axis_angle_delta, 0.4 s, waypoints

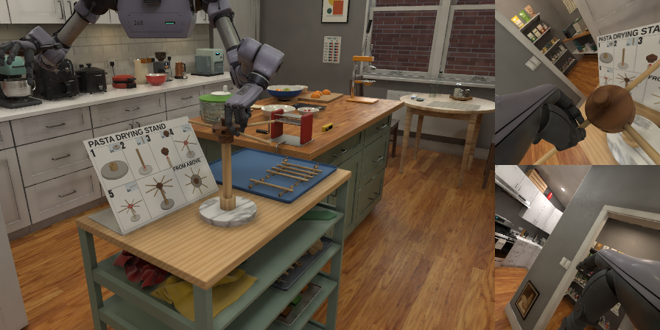R 470 -346 450, 62 9 -78, 79 -9 61, 96, tips 15 -12 123, 26 105 124, 5 106 125, -16 106 122, -40 102 103. L 579 327 293, 3 2 -100, -58 82 0, 4, tips 15 -37 124, 21 -57 125, 5 -56 125, -12 -42 56, -28 -39 51. Base. Camera 1696 351 592, -94 0 -34, 0 100 0

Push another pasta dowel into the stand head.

right thumb: 0.0 0.0 0.0; index: 0.0 0.0 0.0; ring: 0.0 0.0 0.0
left position: 0.3 0.3 0.0; rotation: -0.73 0.64 -0.24 0.1; gripper: 0.0; thumb: 0.2 -1.4 -0.5; index: -0.1 0.8 -0.3; middle: 0.0 0.8 -0.4; ring: 0.0 0.0 0.0; little: 0.0 0.0 0.0
